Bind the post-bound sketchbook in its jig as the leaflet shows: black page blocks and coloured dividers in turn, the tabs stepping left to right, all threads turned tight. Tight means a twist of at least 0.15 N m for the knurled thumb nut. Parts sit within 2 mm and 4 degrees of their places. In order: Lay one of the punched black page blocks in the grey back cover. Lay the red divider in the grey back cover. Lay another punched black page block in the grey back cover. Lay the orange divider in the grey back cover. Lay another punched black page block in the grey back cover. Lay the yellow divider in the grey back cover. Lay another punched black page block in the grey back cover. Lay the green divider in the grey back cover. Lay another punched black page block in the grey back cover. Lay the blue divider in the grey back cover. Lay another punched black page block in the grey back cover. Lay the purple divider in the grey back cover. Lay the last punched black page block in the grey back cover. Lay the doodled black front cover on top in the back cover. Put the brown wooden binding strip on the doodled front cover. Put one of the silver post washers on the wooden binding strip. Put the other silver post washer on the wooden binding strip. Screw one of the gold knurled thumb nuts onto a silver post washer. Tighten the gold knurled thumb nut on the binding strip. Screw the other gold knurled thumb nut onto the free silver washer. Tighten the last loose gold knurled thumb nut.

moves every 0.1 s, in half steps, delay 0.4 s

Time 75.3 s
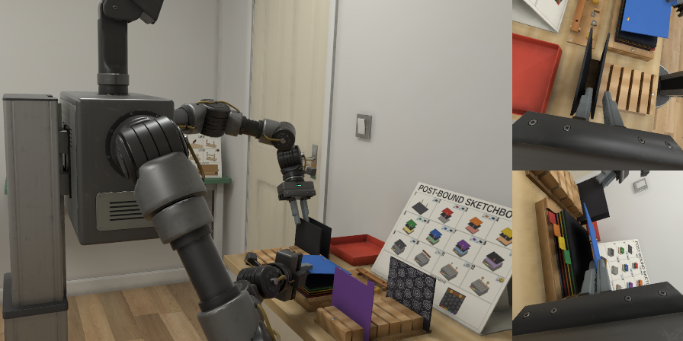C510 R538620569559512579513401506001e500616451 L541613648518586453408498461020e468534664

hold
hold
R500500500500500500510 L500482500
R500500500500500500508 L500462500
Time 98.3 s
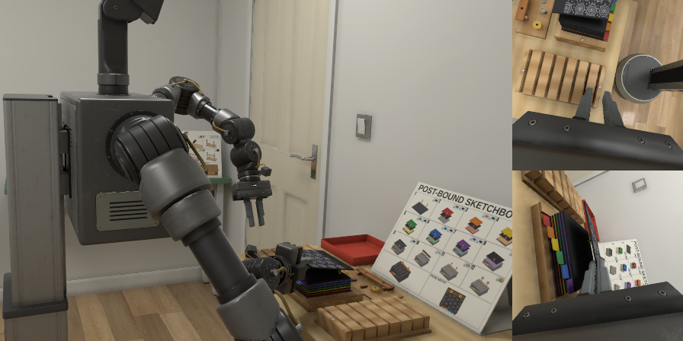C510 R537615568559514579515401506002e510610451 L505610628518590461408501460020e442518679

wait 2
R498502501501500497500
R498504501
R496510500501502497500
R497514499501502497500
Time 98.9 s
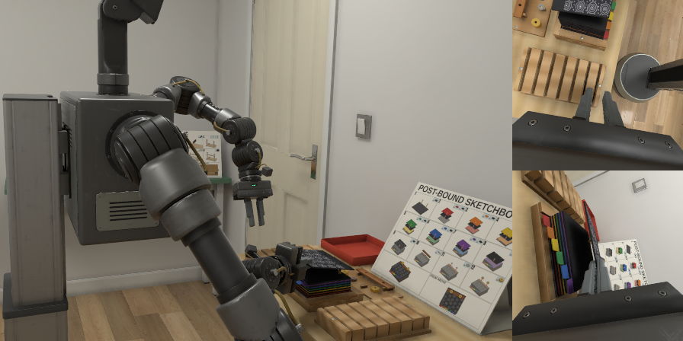C510 R537615568559514580515401506002e510610451 L505610628517591461408500460020e443518679

R497516499
R500518500500500500500
R500516500499500503500
R500508500
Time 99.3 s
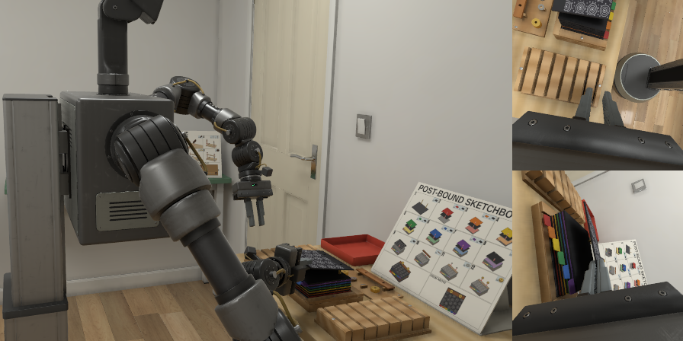C510 R537616568560513579513401506002e509611452 L505610628517591461408500460020e443518679

hold
hold
R500500500
hold
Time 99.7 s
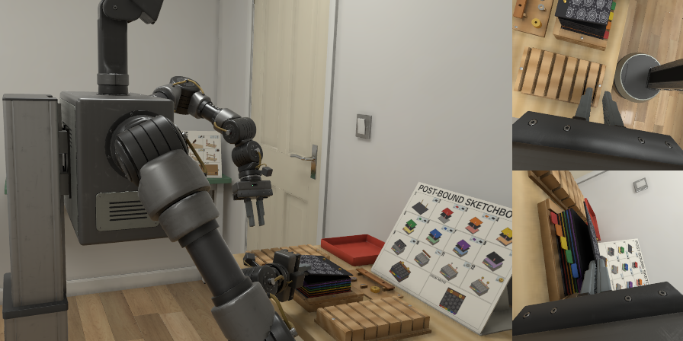C510 R537620568560513579513401506002e507612452 L505610628517591461408500460020e443518679

hold
R500500500500500500510
R500500500500500500508
hold
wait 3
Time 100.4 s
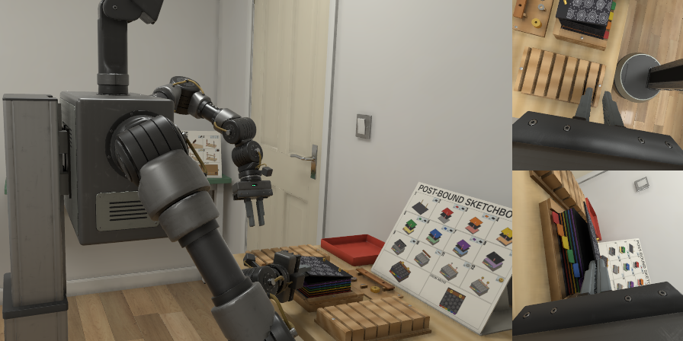C510 R537620568560513579514401506002e507612452 L505610628517591461408500460020e443518679

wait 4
R496500495
R489498490
R477498480499500503510
R470496470
R471490463497500508500
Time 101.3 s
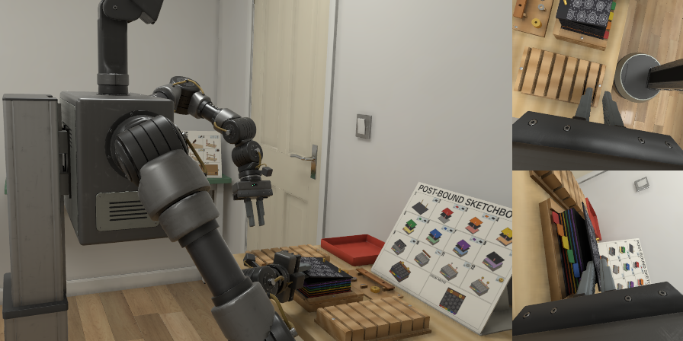C510 R537620568560513579514401506010e507612452 L505610628517591461408500460020e443518679

R482480462493500514500
R498470459489500523500e531466468
R512460459486500531500e559442466
R516458464484500532500e576424469 L500500500
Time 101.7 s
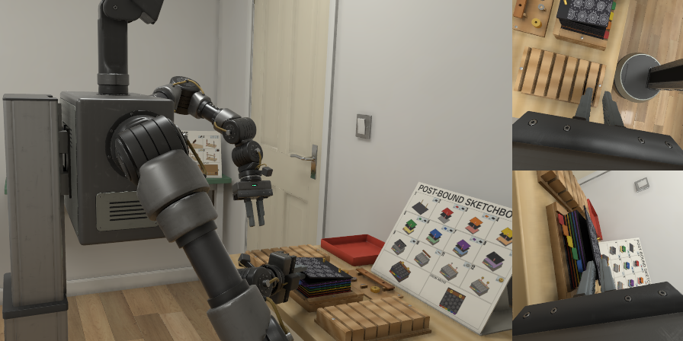C510 R533620564560514579515401507013e505613448 L505610628517591461408500460020e443518679

R516462468487502528500e587406473
R513468472488502526500e596380475
R510470475489500523500e601352479
R509474476490500520500
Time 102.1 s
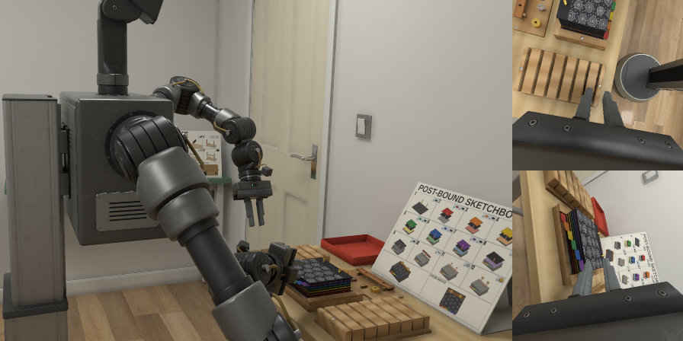C510 R531614556556529577530406514020e510606441 L505610628517591461408500460020e443518679

R509480476491500518500
R509482476491500518500e566340518
R510482475490500520500
R517484466486502526500e537340527
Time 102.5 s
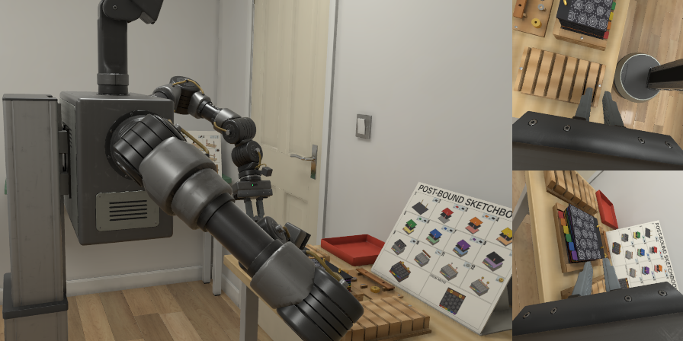C510 R534606550550546574547414521020e529583436 L505610628517591461408500460020e443518679

R522488459481502531500
R526500457479502536500
R527510459479502536500
R525518459480502538500
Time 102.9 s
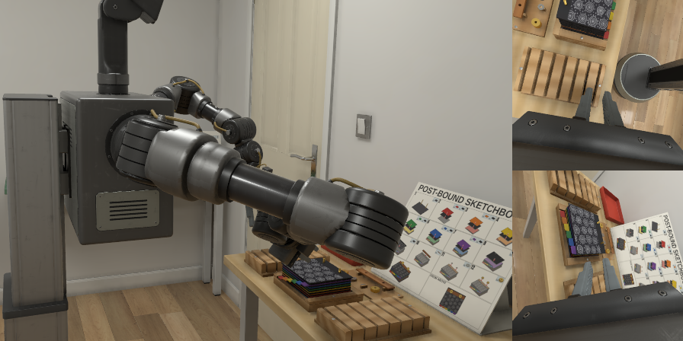C510 R536602545544555571557422526020e543551438 L505610628517591461408500460020e443518679

R524520462482502537500
R524520462481502535500
R524520462481502535500
R523518465483502534500
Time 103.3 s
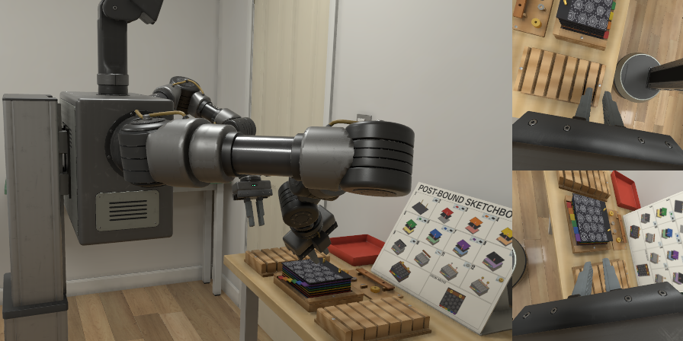C510 R541601537529572563574441533020e543529438 L505610628517591461408500460020e443518679

R523518465483502534500
R521518466484502532500e505486515
R519514469485500529500e508490521
R512510479491500522500e506496513
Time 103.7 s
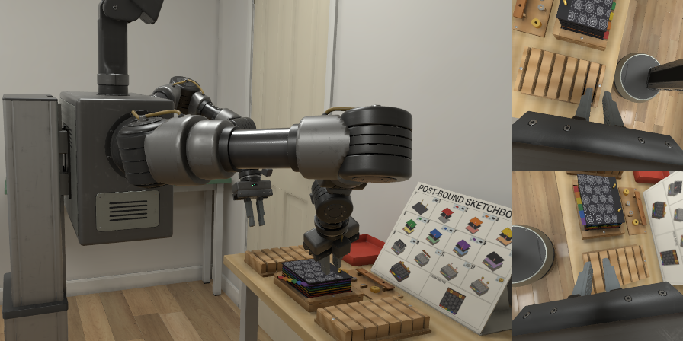C510 R546605529509585552586467538020e542524435 L505610628517591461408500460020e443518679

R507506486493500514500
hold
hold
hold
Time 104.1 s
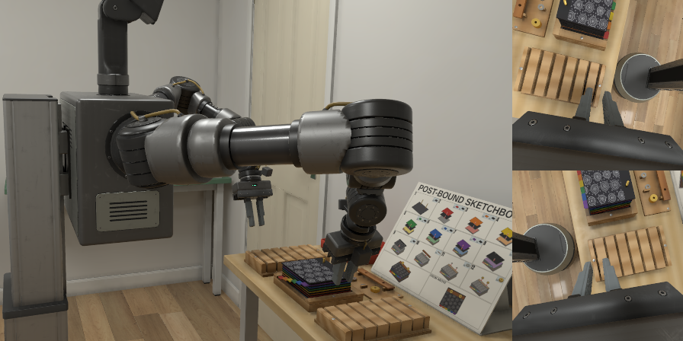C510 R550609522489590542592493539020e543523437 L505610628517591461408500460020e443518679

hold
hold
hold
hold
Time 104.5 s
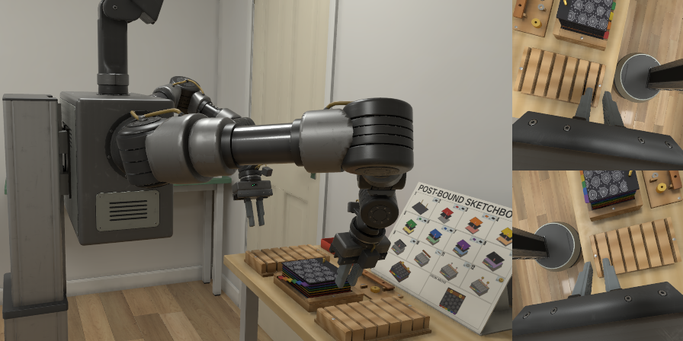C510 R551610520483591539592500540020e543522439 L505610628517591461408500460020e443518679

B502500500
B511500500
B526500500
B539500500
B545500500
B542500500
B532500500
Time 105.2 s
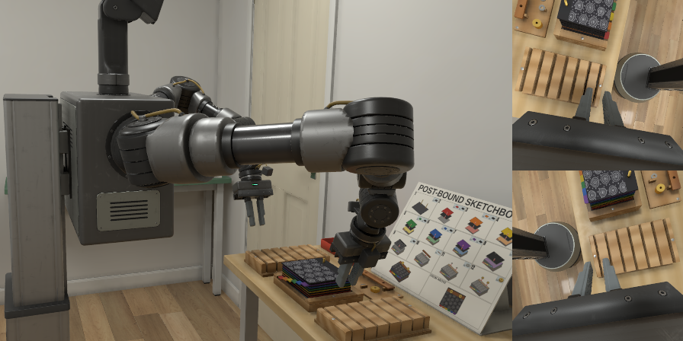C510 R552609521484591539592499540020e545522439 L506609629517591461408500460020e444518680

B516500500
hold
hold
hold
